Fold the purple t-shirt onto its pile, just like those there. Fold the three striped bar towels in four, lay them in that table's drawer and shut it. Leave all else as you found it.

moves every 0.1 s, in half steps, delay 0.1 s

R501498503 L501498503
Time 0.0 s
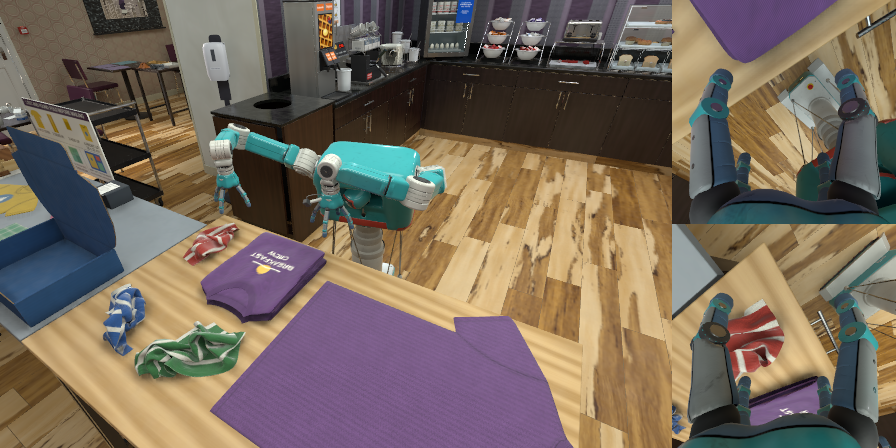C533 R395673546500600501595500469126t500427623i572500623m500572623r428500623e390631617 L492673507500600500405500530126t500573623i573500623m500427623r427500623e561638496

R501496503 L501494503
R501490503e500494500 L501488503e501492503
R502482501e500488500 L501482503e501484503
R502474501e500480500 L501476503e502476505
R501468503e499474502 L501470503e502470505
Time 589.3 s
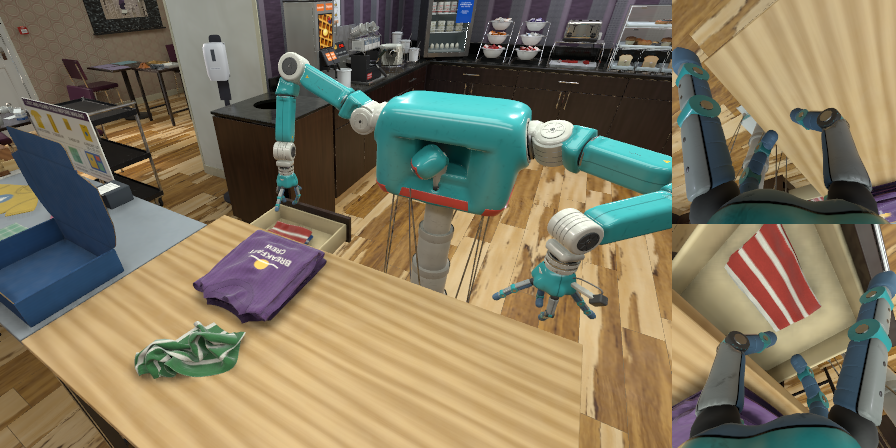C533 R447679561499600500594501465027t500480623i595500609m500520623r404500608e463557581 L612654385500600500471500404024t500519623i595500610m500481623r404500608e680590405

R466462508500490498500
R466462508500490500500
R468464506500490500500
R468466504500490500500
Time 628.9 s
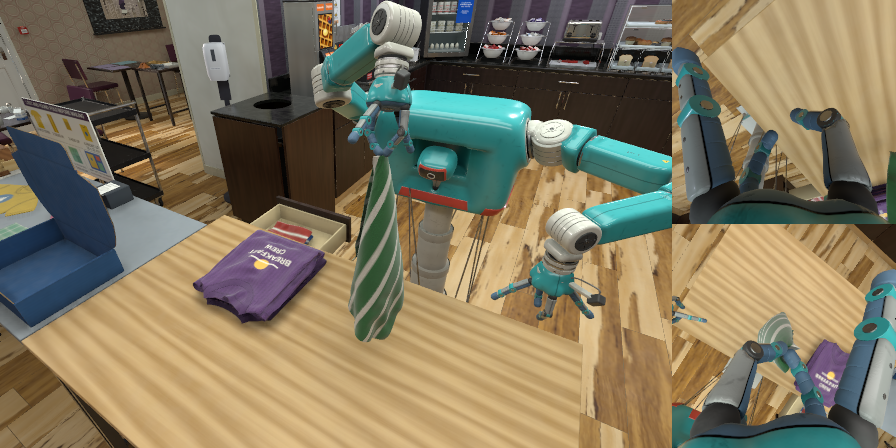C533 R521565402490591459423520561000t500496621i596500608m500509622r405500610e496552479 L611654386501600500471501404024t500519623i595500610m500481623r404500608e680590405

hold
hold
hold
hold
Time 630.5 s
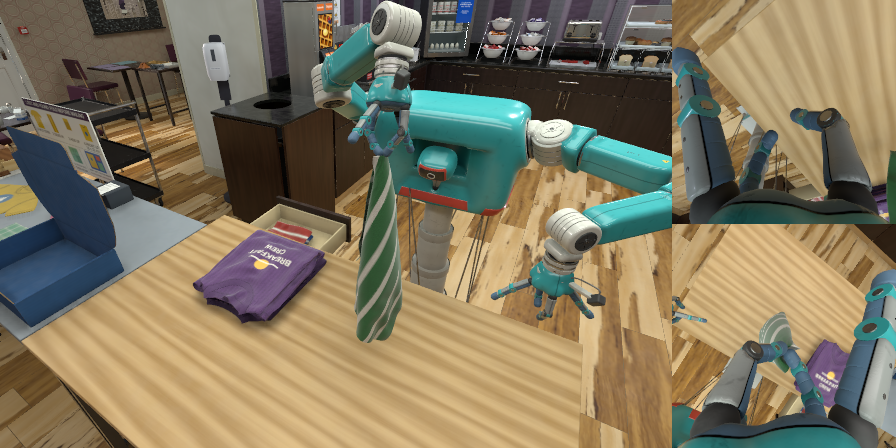C533 R521565402490591459423520561000t500496621i596500608m500509622r405500610e496552479 L611654386501600500471501404024t500519623i595500610m500481623r404500608e680590405

hold
hold
hold
hold
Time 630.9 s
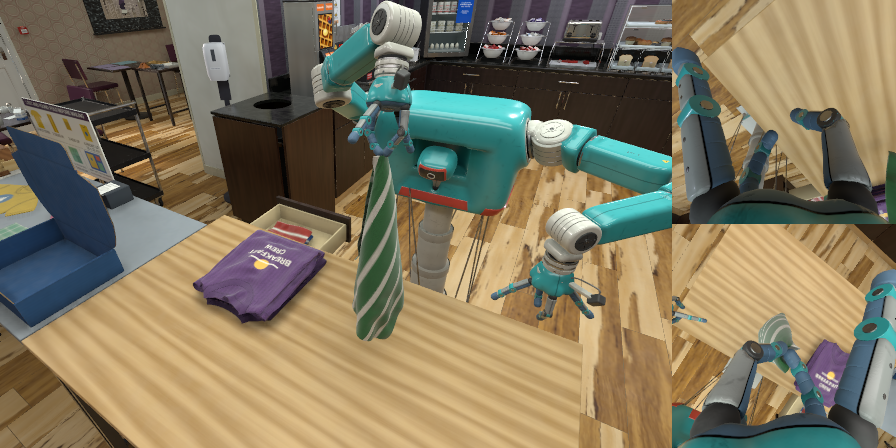C533 R521565402490591459423520561000t500496621i596500608m500509622r405500610e496552479 L611654386501600500471501404024t500519623i595500610m500481623r404500608e680590405

hold
hold
hold
hold
hold
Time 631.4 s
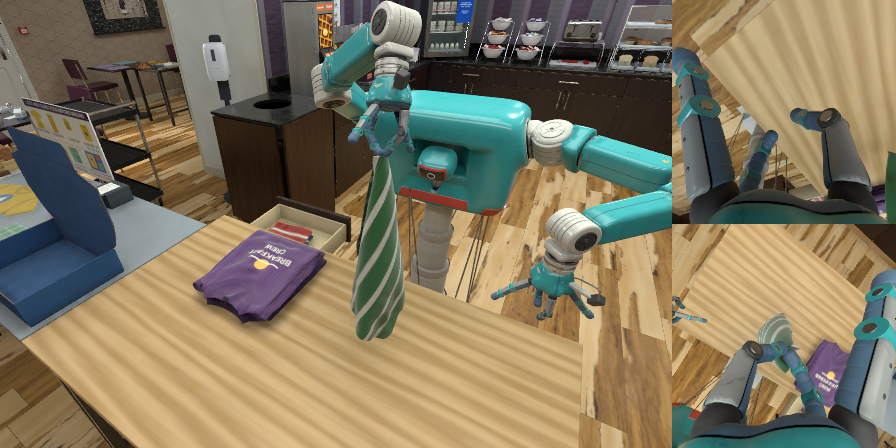C533 R521565402490591459423520561000t500496621i596500608m500509622r405500610e496552479 L611654386501600500471501404024t500519623i595500610m500481623r404500608e680590405

hold
hold
hold
hold
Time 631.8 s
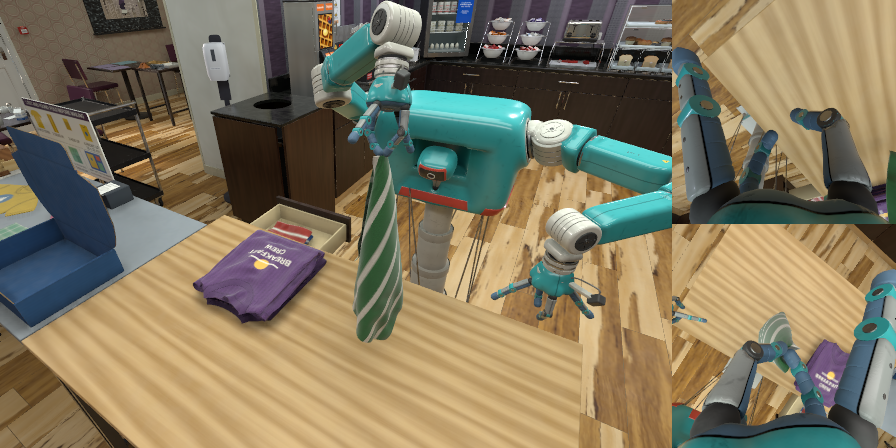C533 R521565402490591459423520561000t500496621i596500608m500509622r405500610e496552479 L611654386501600500471501404024t500519623i595500610m500481623r404500608e680590405

hold
hold
R505498501499492503500
R509498499500484507500
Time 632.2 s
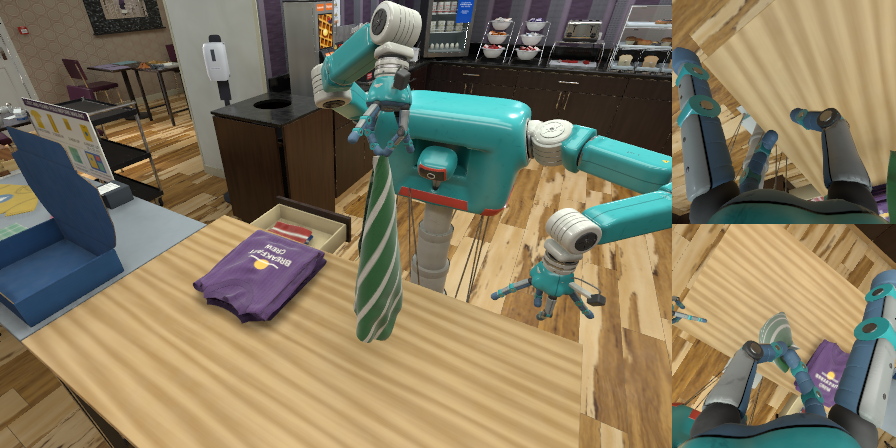C533 R521565402491590458422519559000t500496621i596500608m500509622r405500610e496552479 L611654386501600500471501404024t500519623i595500610m500481623r404500608e680590405

R512498497502478511500
R515498498502474511500
R518500499500472512500
R518500499500470512500
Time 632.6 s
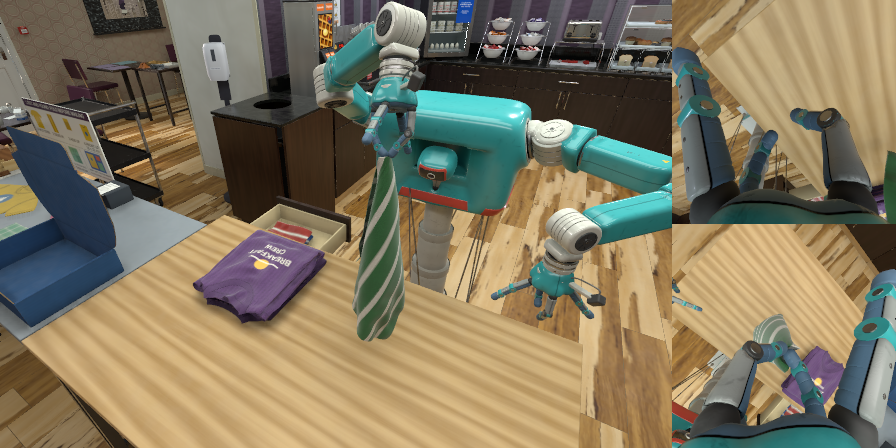C533 R524566401491590458411512544000t500496621i596500608m500509622r405500610e497552479 L611654386501600500471501404024t500519623i595500610m500481623r404500608e680590405

R517500497501470513500
R517498497501470513500
R518498499501472513500
R518500499500472512500
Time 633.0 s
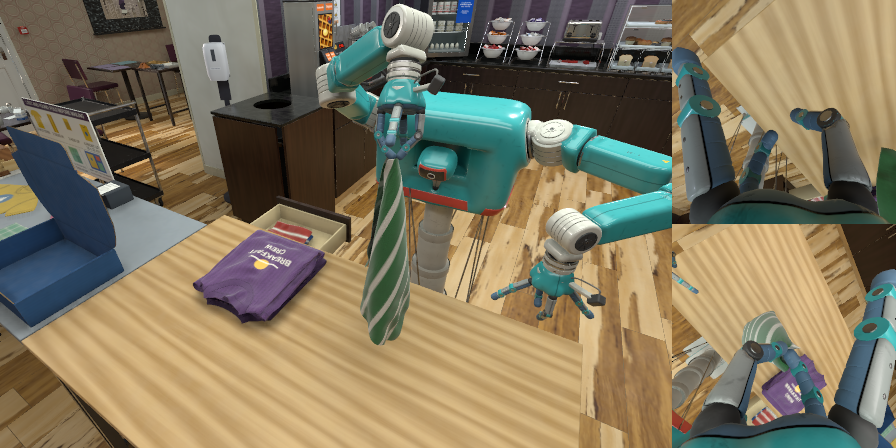C533 R528566400492590457403502523000t500496621i596500608m500509622r405500610e499552478 L611654386501600500471501404024t500519623i595500610m500481623r404500608e680590405

R518500499500470512500
R518502499500470512500
R518500499501472513500
R516500500501472513500
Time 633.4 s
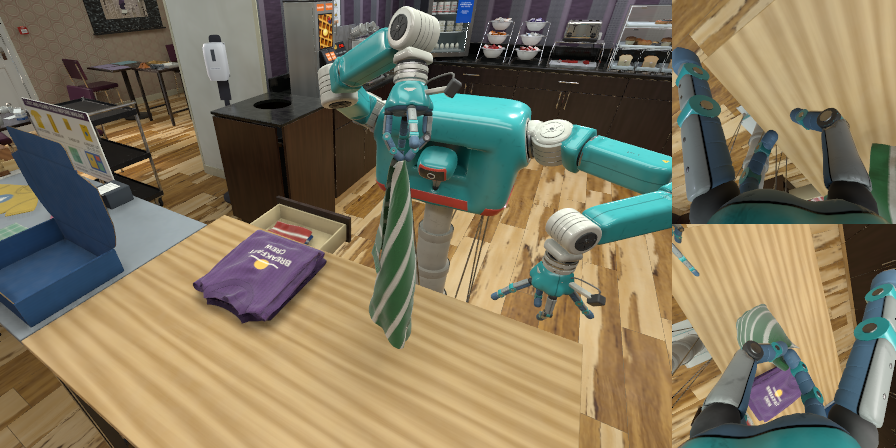C533 R531567399493589456400493501000t500496621i596500608m500509622r405500610e501552477 L611654386501600500471501404024t500519623i595500610m500481623r404500608e680590405

R516500500500472512500
R516502500500470512500
R518502499501470513500
R518500499501472513500
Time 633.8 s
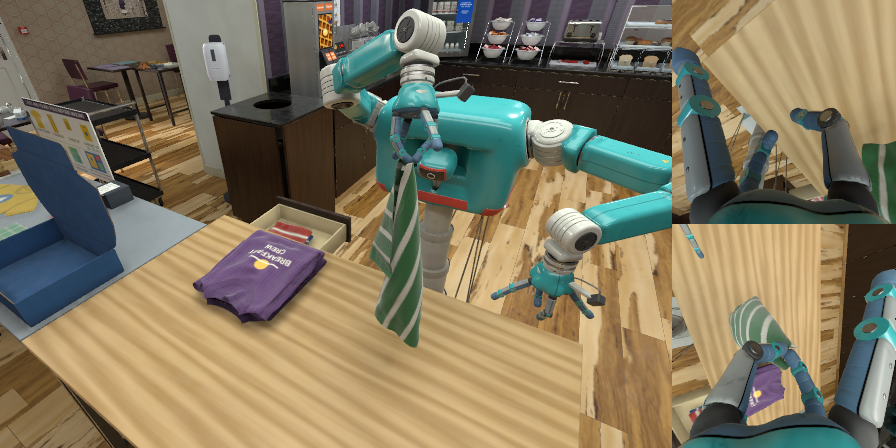C533 R535568398494589455404483479000t500496621i596500608m500509622r405500610e502552477 L611654386501600500471501404024t500519623i595500610m500481623r404500608e680590405

R518500499500472512500
R518500499500472512500
R516502500499472514500
R519502500499472514500
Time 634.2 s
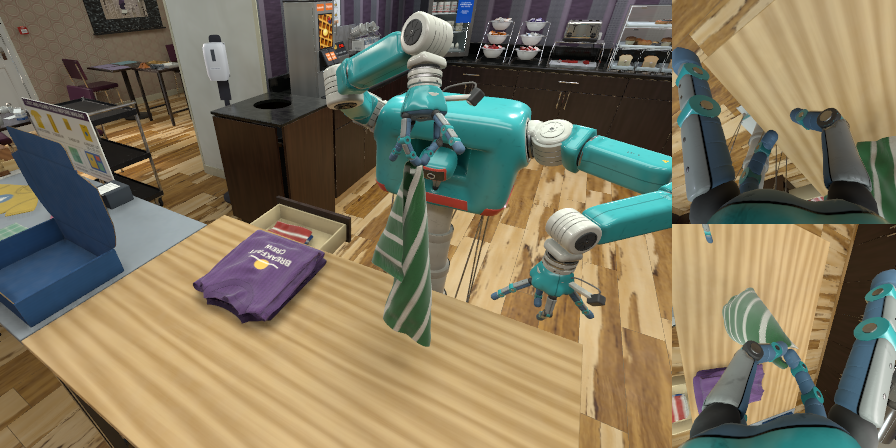C533 R538569398495589454412474459000t500496621i596500608m500509622r405500610e504552476 L611654386501600500471501404024t500519623i595500610m500481623r404500608e680590405

R519502500499472514500
R519500500498470513500
R519500500498470513500
R517502501501472513500
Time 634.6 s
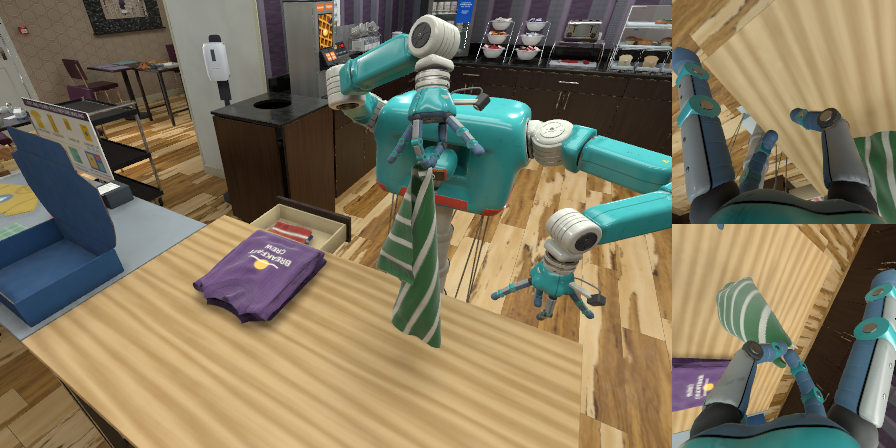C533 R542570397497588452427466442000t500496621i596500608m500509622r405500610e505553476 L611654386501600500471501404024t500519623i595500610m500481623r404500608e680590405

R519504500501472513500
R519502500498472513500
R517502501498472513500
R517502501499472514500
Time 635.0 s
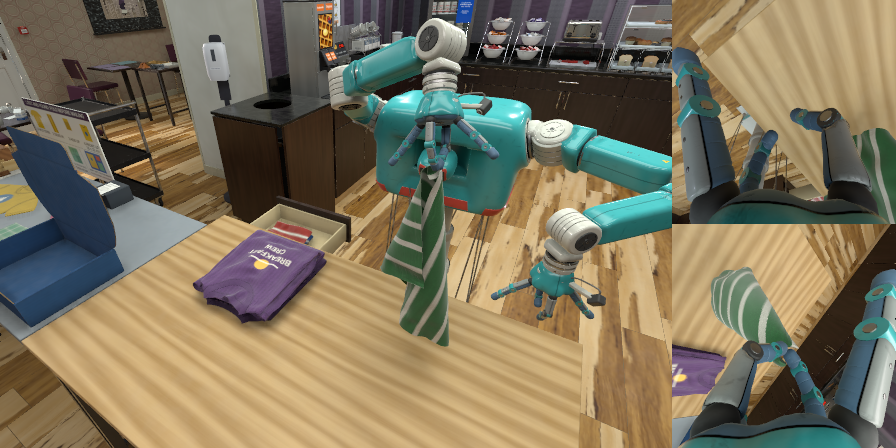C533 R546571397498588452444459428000t500496621i596500608m500509622r405500610e507553475 L611654386501600500471501404024t500519623i595500610m500481623r404500608e680590405

R517502501500474512500
R516502500499476510500
R512502500501482509500
R508500502500488507500
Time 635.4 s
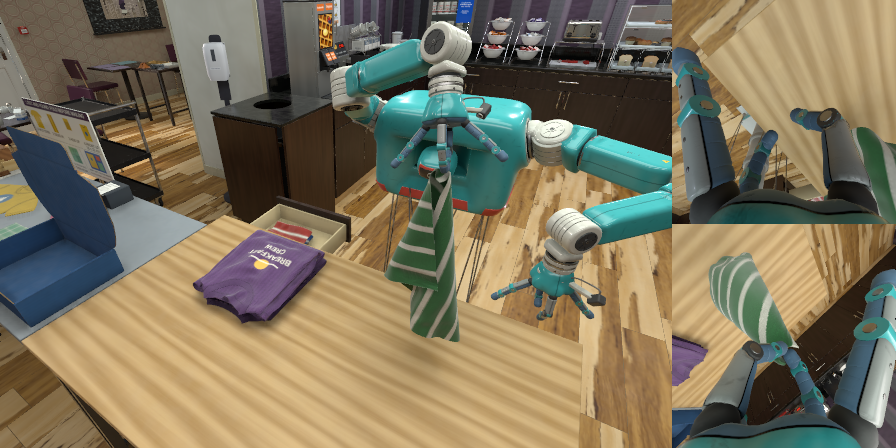C533 R549572397499588452461455419000t500496621i596500608m500509622r405500610e508553475 L611654386501600500471501404024t500519623i595500610m500481623r404500608e680590405

R505498501499494503500
hold
hold
hold
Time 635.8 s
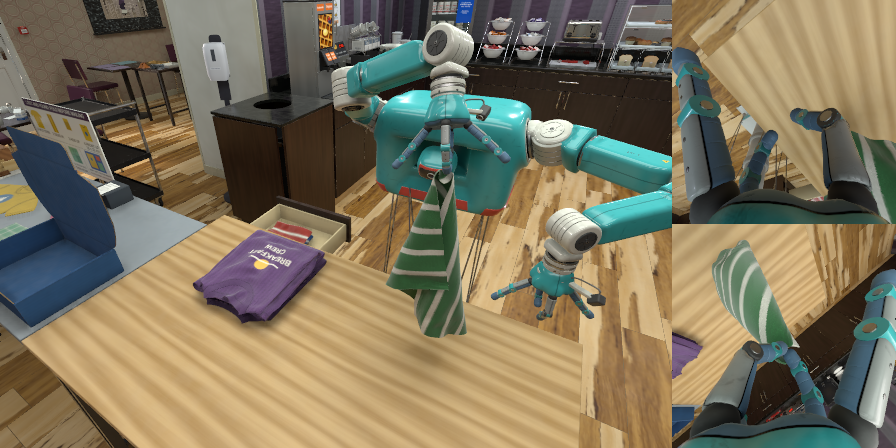C533 R550572397499588452464455418000t500496621i596500608m500509622r405500610e508553475 L611654386501600500471501404024t500519623i595500610m500481623r404500608e680590405

hold
hold
hold
hold
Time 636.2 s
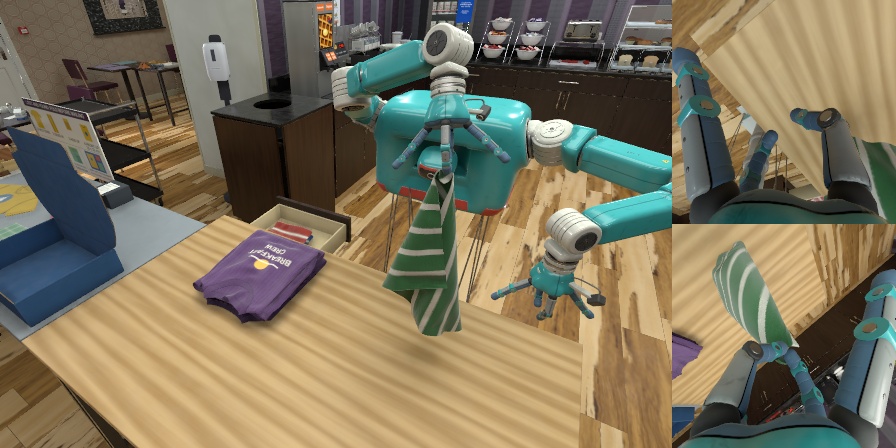C533 R550572397499588452464455418000t500496621i596500608m500509622r405500610e508553475 L611654386501600500471501404024t500519623i595500610m500481623r404500608e680590405

hold
hold
hold
hold
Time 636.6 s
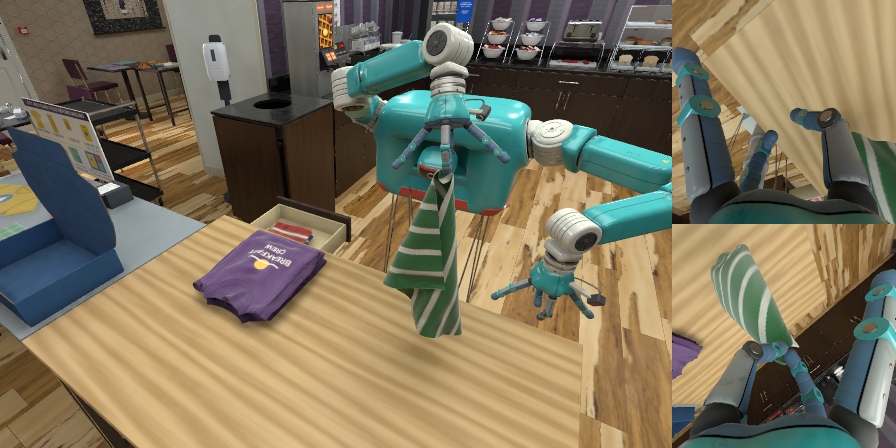C533 R550572397499588452464455418000t500496621i596500608m500509622r405500610e508553475 L611654386501600500471501404024t500519623i595500610m500481623r404500608e680590405

hold
hold
hold
hold
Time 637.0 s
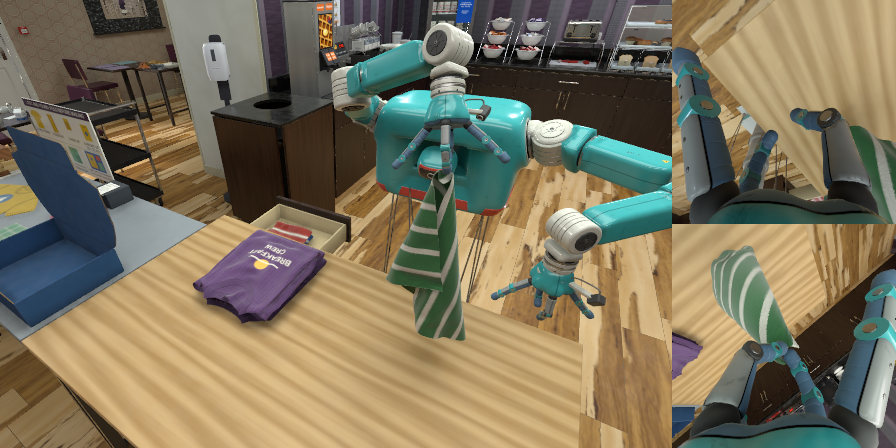C533 R550572397499588452464455418000t500496621i596500608m500509622r405500610e508553475 L611654386501600500471501404024t500519623i595500610m500481623r404500608e680590405

hold
hold
hold
hold
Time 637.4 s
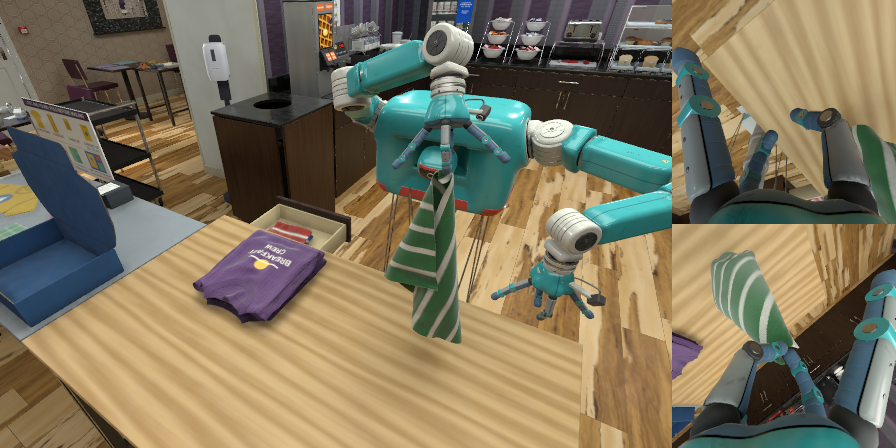C533 R550572397499588452464455418000t500496621i596500608m500509622r405500610e508553475 L611654386501600500471501404024t500519623i595500610m500481623r404500608e680590405

hold
hold
hold
hold
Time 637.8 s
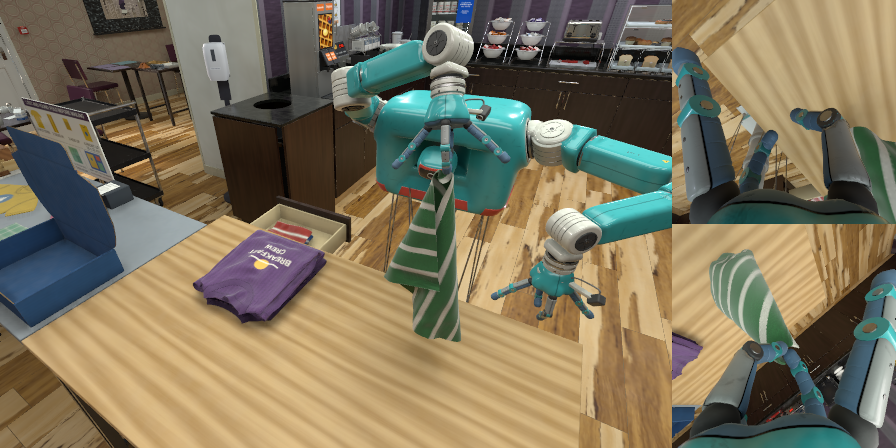C533 R550572397499588452464455418000t500496621i596500608m500509622r405500610e508553475 L611654386501600500471501404024t500519623i595500610m500481623r404500608e680590405

hold
hold
hold
hold
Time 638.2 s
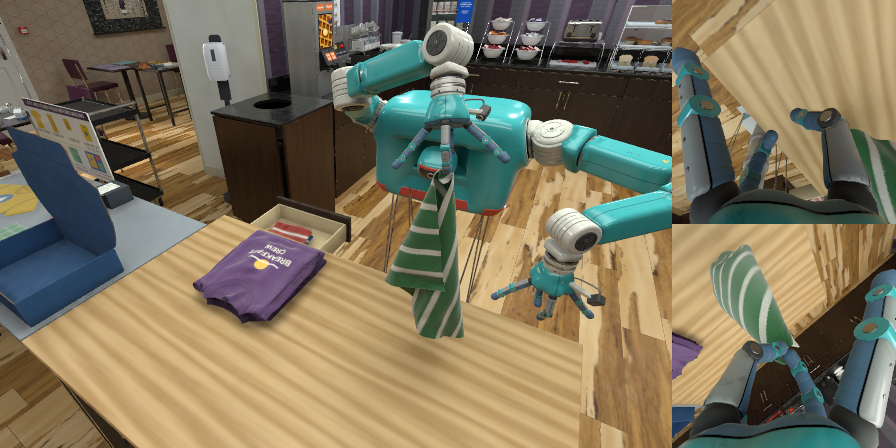C533 R550572397499588452464455418000t500496621i596500608m500509622r405500610e508553475 L611654386501600500471501404024t500519623i595500610m500481623r404500608e680590405

hold
hold
hold
hold
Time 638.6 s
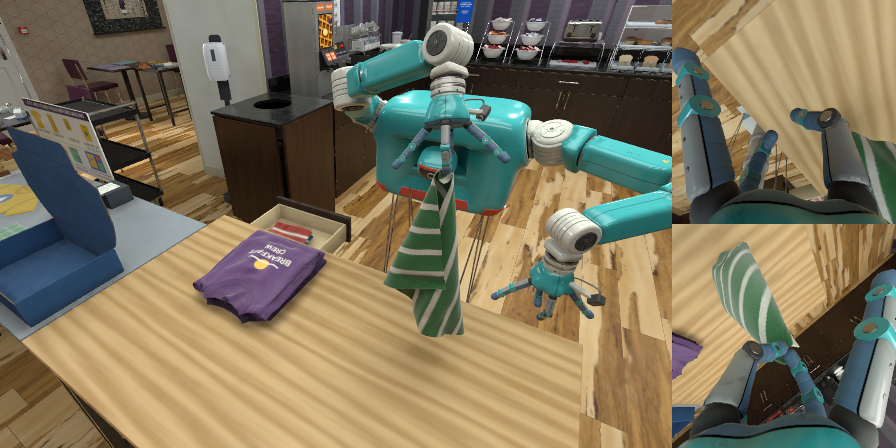C533 R550572397499588452464455418000t500496621i596500608m500509622r405500610e508553475 L611654386501600500471501404024t500519623i595500610m500481623r404500608e680590405

hold
hold
hold
hold
hold
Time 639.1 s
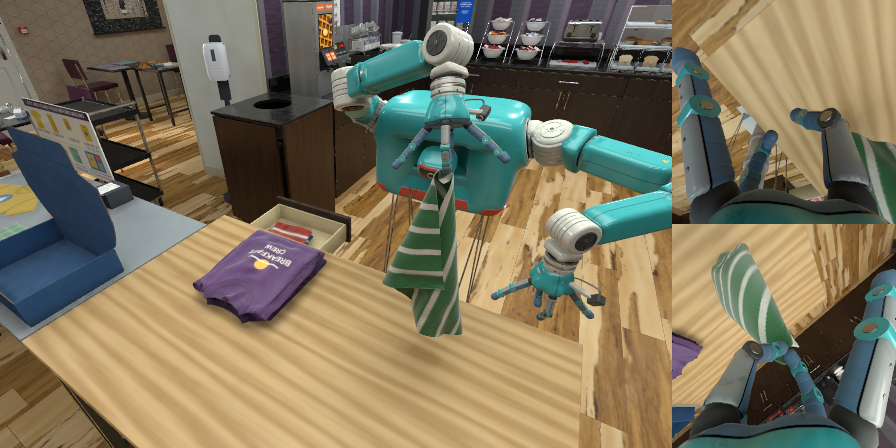C533 R550572397499588452464455418000t500496621i596500608m500509622r405500610e508553475 L611654386501600500471501404024t500519623i595500610m500481623r404500608e680590405

hold
hold
hold
hold
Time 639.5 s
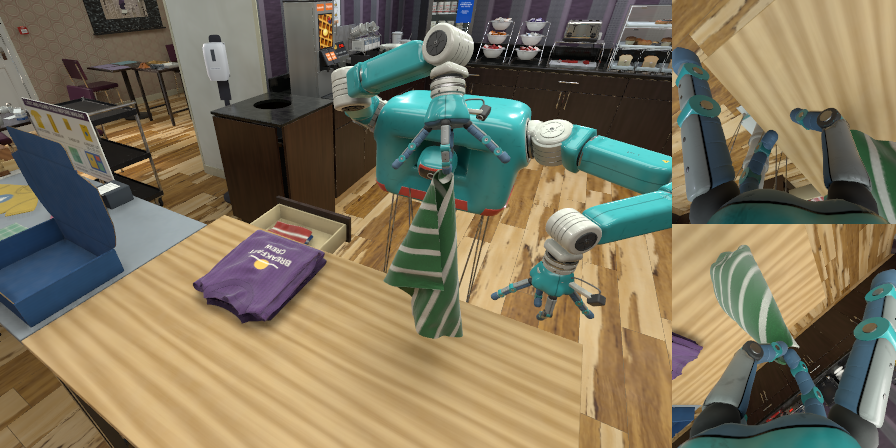C533 R550572397499588452464455418000t500496621i596500608m500509622r405500610e508553475 L611654386501600500471501404024t500519623i595500610m500481623r404500608e680590405

hold
hold
hold
hold
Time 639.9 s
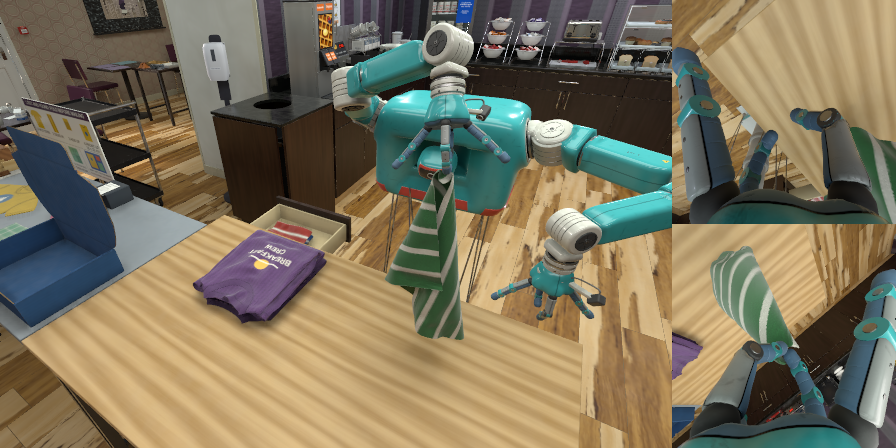C533 R550572397499588452464455418000t500496621i596500608m500509622r405500610e508553475 L611654386501600500471501404024t500519623i595500610m500481623r404500608e680590405

hold
hold
hold
hold
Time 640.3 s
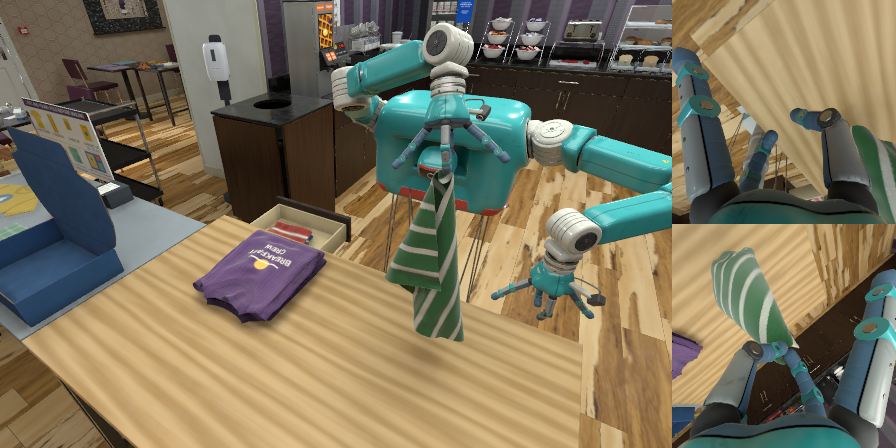C533 R550572397499588452464455418000t500496621i596500608m500509622r405500610e508553475 L611654386501600500471501404024t500519623i595500610m500481623r404500608e680590405

hold
hold
hold
hold
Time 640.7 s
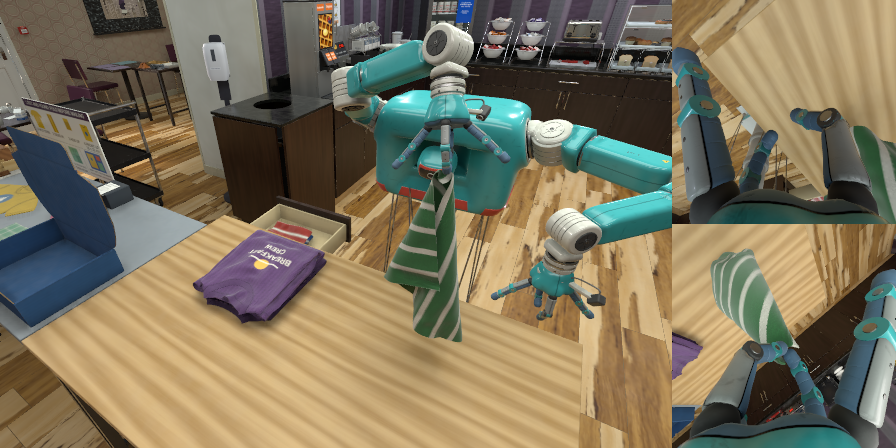C533 R550572397499588452464455418000t500496621i596500608m500509622r405500610e508553475 L611654386501600500471501404024t500519623i595500610m500481623r404500608e680590405

hold
hold
hold
hold
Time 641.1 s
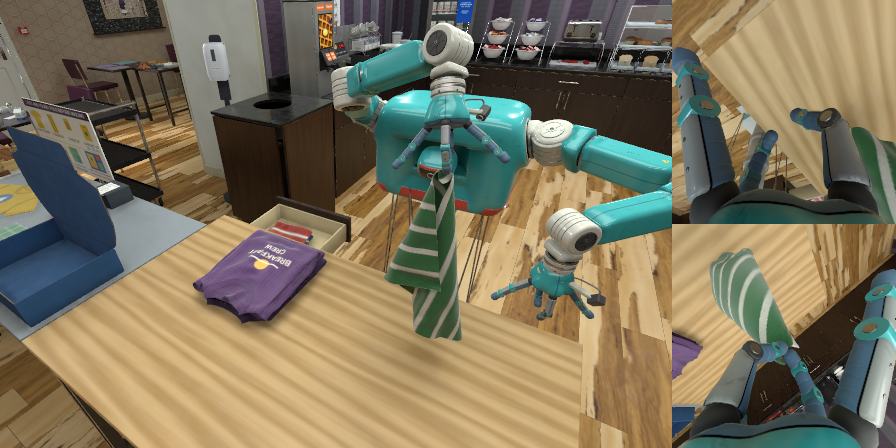C533 R550572397499588452464455418000t500496621i596500608m500509622r405500610e508553475 L611654386501600500471501404024t500519623i595500610m500481623r404500608e680590405

hold
hold
hold
hold
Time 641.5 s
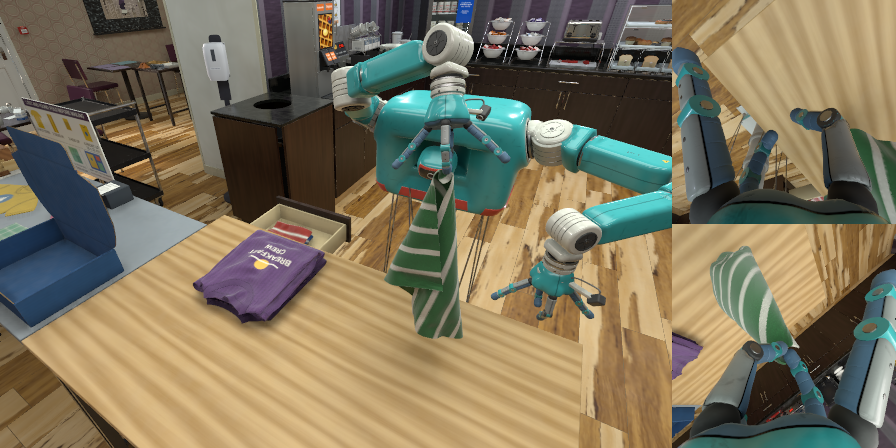C533 R550572397499588452464455418000t500496621i596500608m500509622r405500610e508553475 L611654386501600500471501404024t500519623i595500610m500481623r404500608e680590405

hold
hold
hold
hold
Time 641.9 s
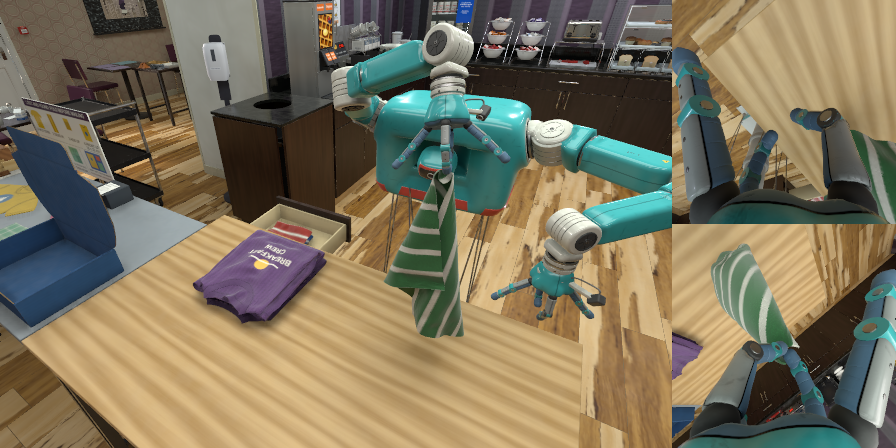C533 R550572397499588452464455418000t500496621i596500608m500509622r405500610e508553475 L611654386501600500471501404024t500519623i595500610m500481623r404500608e680590405

hold
hold
hold
R498508508
R495520515
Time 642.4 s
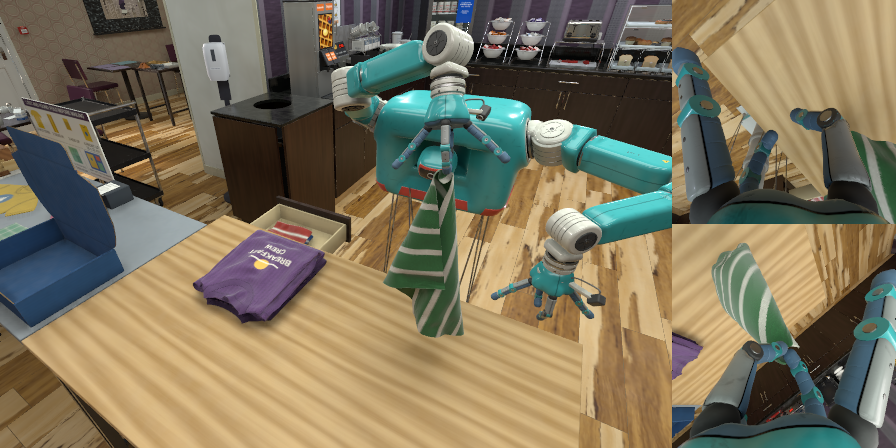C533 R550572397499588452464455418000t500496621i596500608m500509622r405500610e507554475 L611654386500600500471501404024t500519623i595500610m500481623r404500608e680590405

R491530519499500503500
R487536522
R486534524e461530500
R484534528501500502500e460528503
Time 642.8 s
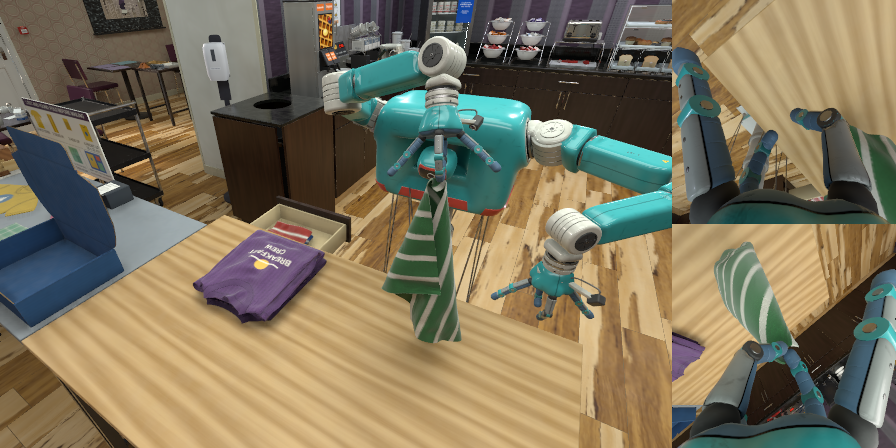C533 R547580401498587451465454419000t500496621i596500608m500509622r405500610e499559475 L611654386500600500471501404024t500519623i595500610m500481623r404500608e680590405

R483534531499500503500
R483532531
R483530531499500503500
R482530532
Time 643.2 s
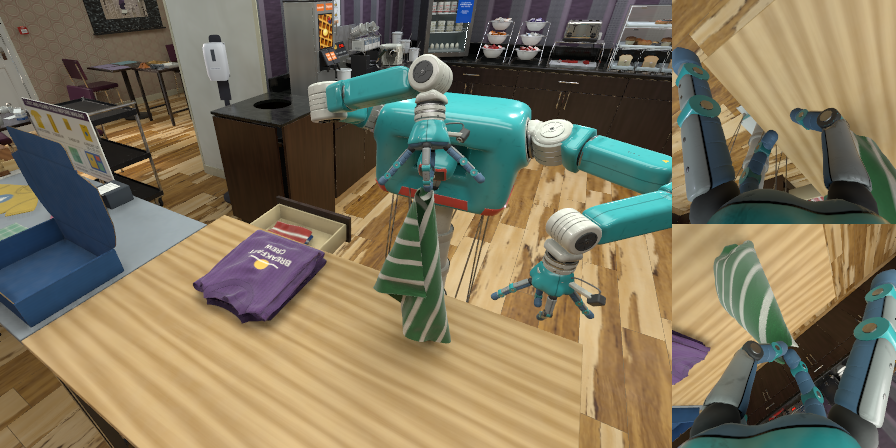C533 R543588407497587451465453419000t500496621i596500608m500509622r405500610e490563477 L611654386500600500471501404024t500519623i595500610m500481623r404500608e680590405

R482530532501502502500
R482528532499502503500
R480530533
R481530535499500503500
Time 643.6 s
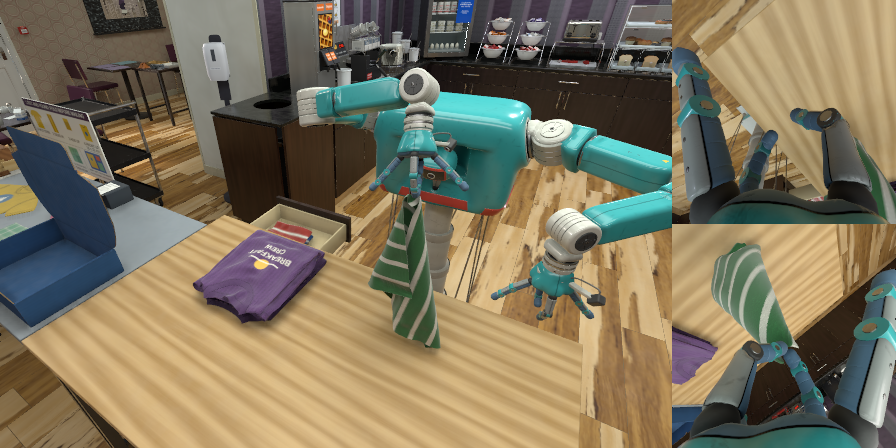C533 R539595413495587450466452419000t500496621i596500608m500509622r405500610e483566480 L611654386500600500471501404024t500519623i595500610m500481623r404500608e680590405

R480530533
R482530532502500503500
R482530532502502503500
R482530532502502503500
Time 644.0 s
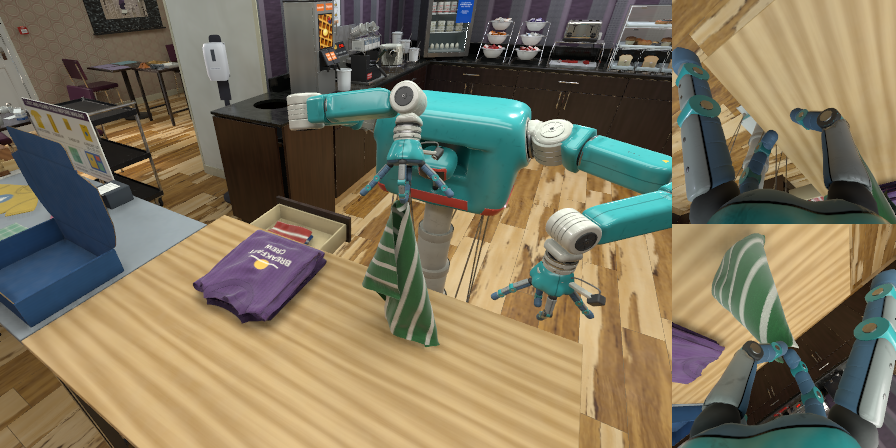C533 R535602420493587451466452419000t500496621i596500608m500509622r405500610e477570483 L611654386501600500471501404024t500519623i595500610m500481623r404500608e680590405

R482530532502502503500
R482530532
R482530532502500503500
R481530530502500503500
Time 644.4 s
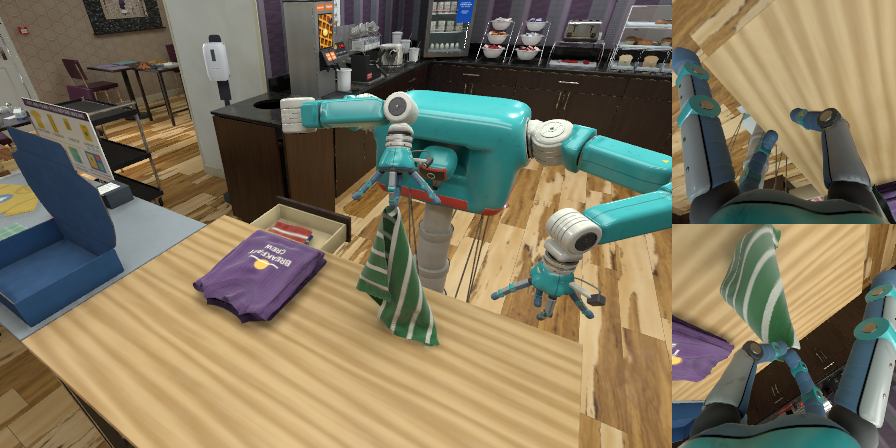C533 R530609427491587452467452419000t500496621i596500608m500509622r405500610e471573487 L611654386500600500471501404024t500519623i595500610m500481623r404500608e680590405

R481530530502502503500
R482530532
R482530532502500503500
R482528532502500503500
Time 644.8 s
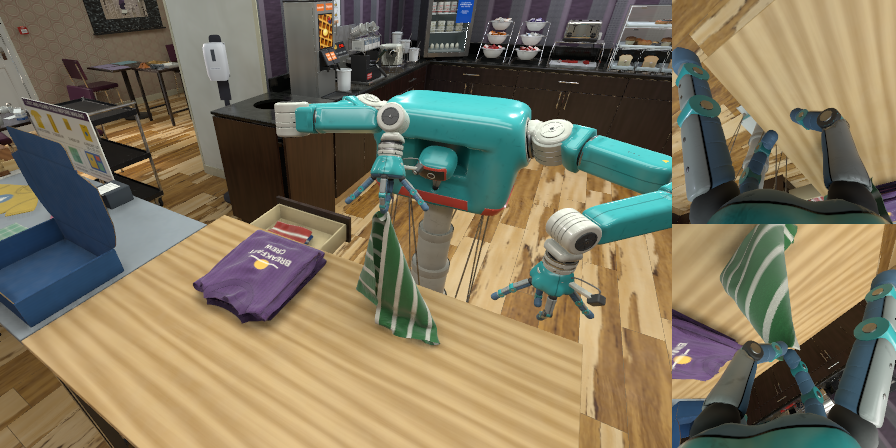C533 R526617434489588453467452419000t500496621i596500608m500509622r405500610e467576491 L611654386500600500471501404024t500519623i595500610m500481623r404500608e680590405

R482530532
R481530530504502502500
R481530530
R481530530504500502500
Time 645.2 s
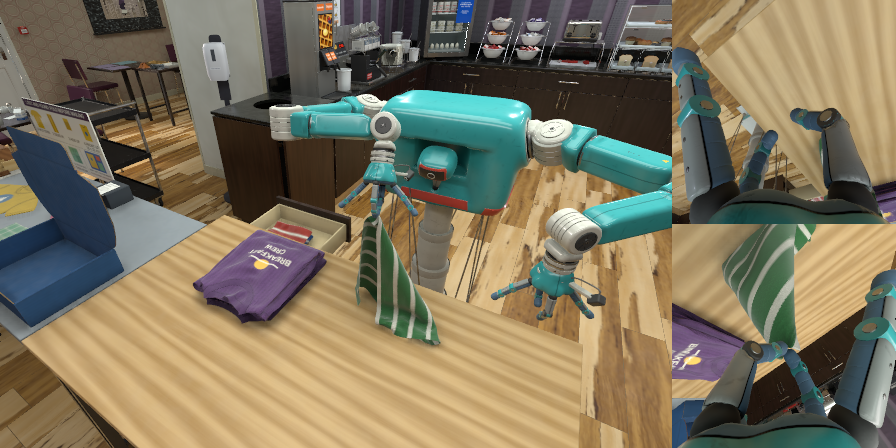C533 R522624440487588455467453418000t500496621i596500608m500509622r405500610e462580495 L611654386501600500471501404024t500519623i595500610m500481623r404500608e680590405

R483528531504500502500
R485522525
R488518519501500502500
R490512515
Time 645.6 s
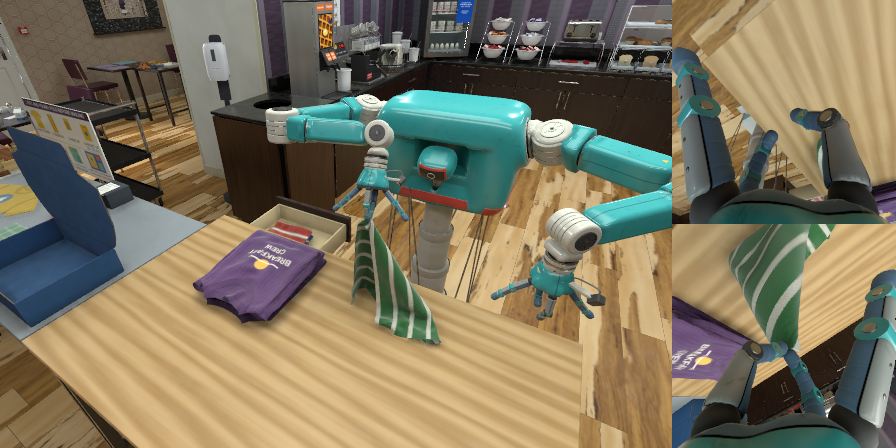C533 R518630446486589457468454417000t500496621i596500608m500509622r405500610e459583499 L611654386501600500471501404024t500519623i595500610m500481623r404500608e680590405

R496506509
R500500504
hold
hold
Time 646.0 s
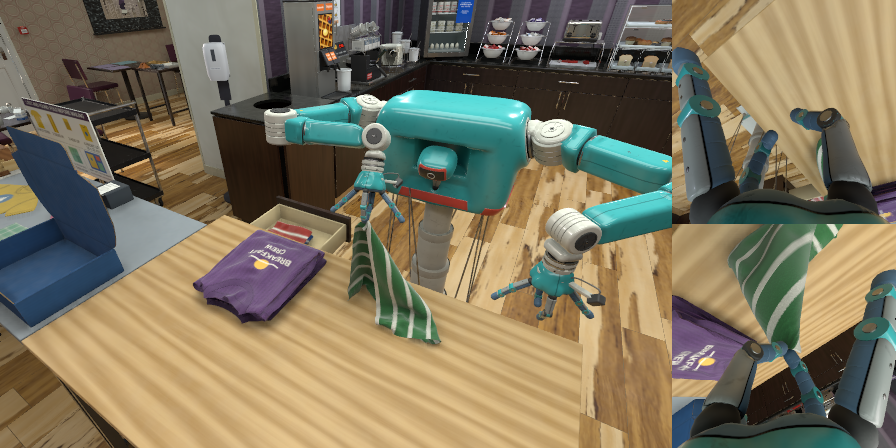C533 R517631447486589457468455417000t500496621i596500608m500509622r405500610e459583499 L611654386501600500471501404024t500519623i595500610m500481623r404500608e680590405

E500502
E500516
E500533
E500543
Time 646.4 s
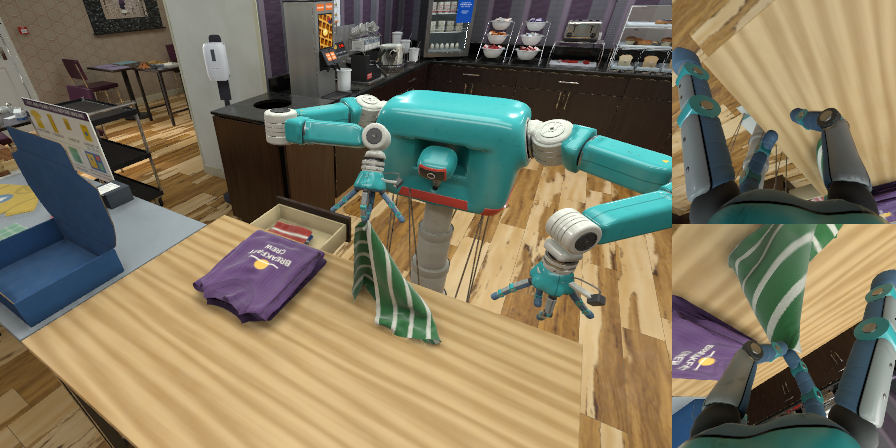C533 R517631447486589457468455417000t500496621i596500608m500509622r405500610e459583499 L611654386501600500471501404024t500519623i595500610m500481623r404500608e680590405

E500534
hold
hold
hold
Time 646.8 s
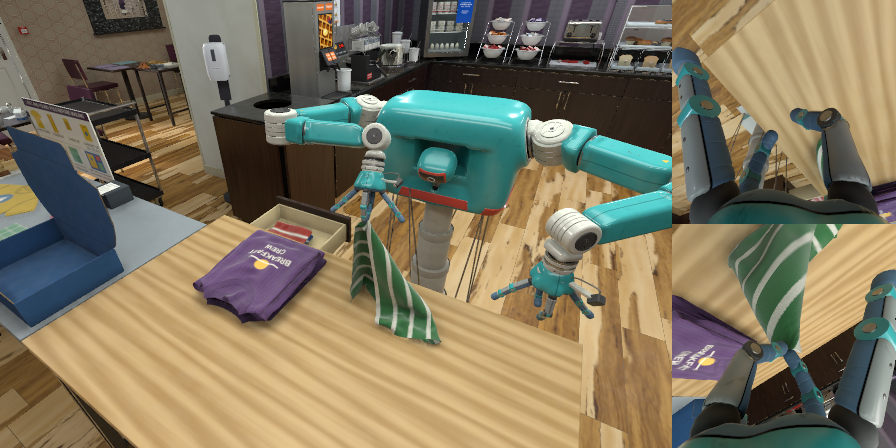C533 R517631447486589457468455417000t500496621i596500608m500509622r405500610e459583499 L611654386501600500471501404024t500519623i595500610m500481623r404500608e680590405

hold
hold
hold
hold
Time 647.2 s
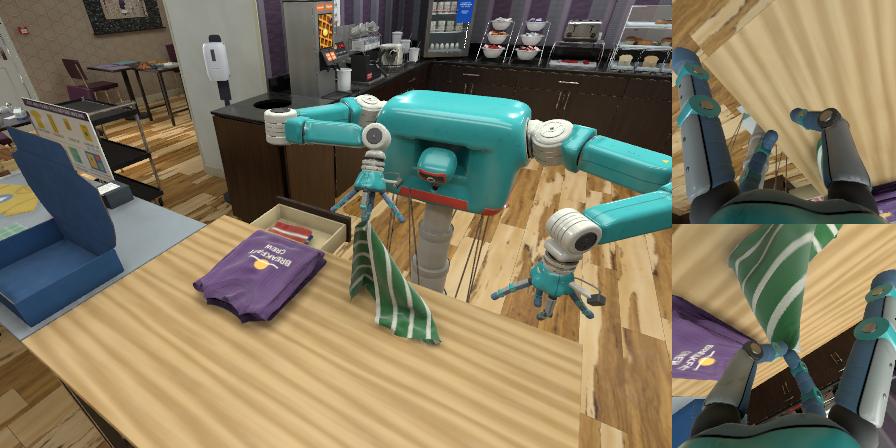C533 R517631447486589457468455417000t500496621i596500608m500509622r405500610e459583499 L611654386501600500471501404024t500519623i595500610m500481623r404500608e680590405

hold
hold
hold
hold
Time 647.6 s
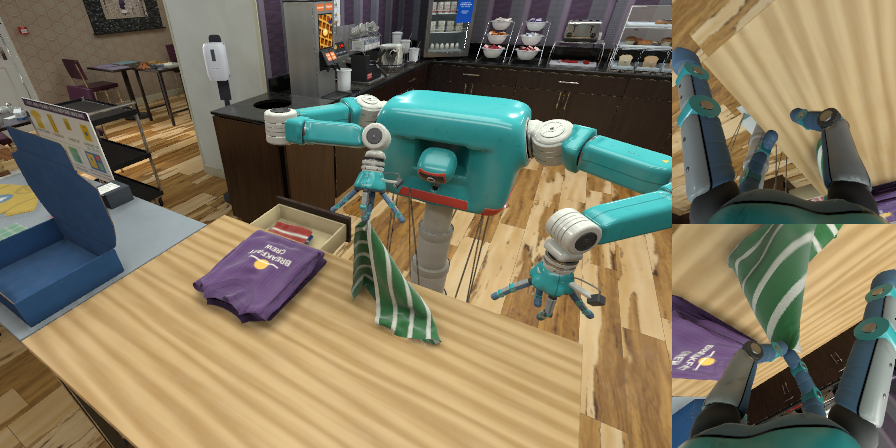C533 R517631447486589457468455417000t500496621i596500608m500509622r405500610e459583499 L611654386501600500471501404024t500519623i595500610m500481623r404500608e680590405

L484498500500496500500t500502500m500499500
L463498501500494500500
L447500501500490500500
L438502502500488500500
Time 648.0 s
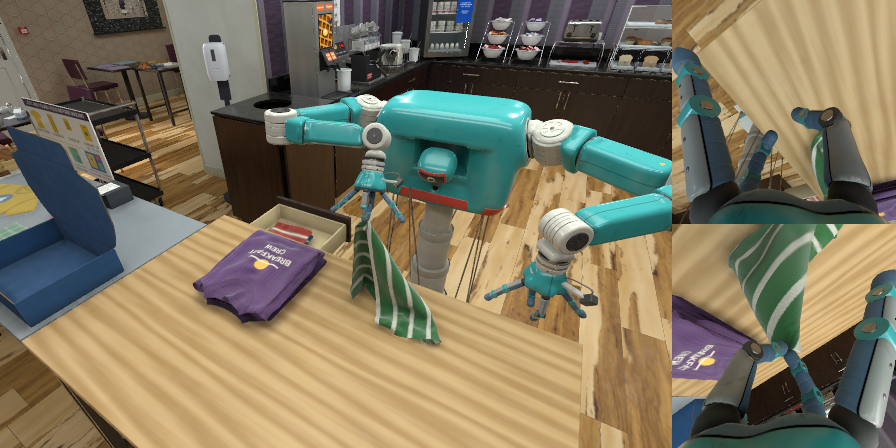C533 R517631447486589457468455417000t500496621i596500608m500509622r405500610e459583499 L604654385500600501475501403027t500520623i595500610m500480623r404500608e674592402

L434502502498488501500
L435502504498486501500
L435504504500486500500
L435506504500488500500
